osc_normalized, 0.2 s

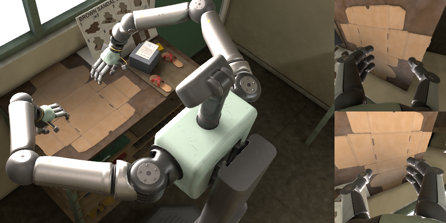R 648 -105 1035, 9 39 -92, -3 92 39, 80, tips 0 -52 145, 23 46 147, 0 46 147, -23 46 147. L 627 190 996, 7 -45 -89, 7 89 -44, 80, tips 0 52 145, 23 -46 147, 0 -46 147, -23 -46 147. Base. Camera -224 608 2348, 34 -47 -81, -74 -67 8

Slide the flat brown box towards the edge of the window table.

[0.157, -0.210, -0.242, 0.153, -0.112, 0.027, -0.17, 0.000, -0.016, 0.004, 0.000, 0.000, 0.000, 0.000, 0.000, 0.000, 0.000, 0.000, 0.000, 0.217, -0.033, -0.138, -0.135, -0.111, -0.027, -0.18, 0.000, 0.023, 0.003, 0.000, 0.001, 0.000, 0.000, 0.001, 0.000, 0.000, 0.001, 0.000, 0.000, 0.000, 0.000]
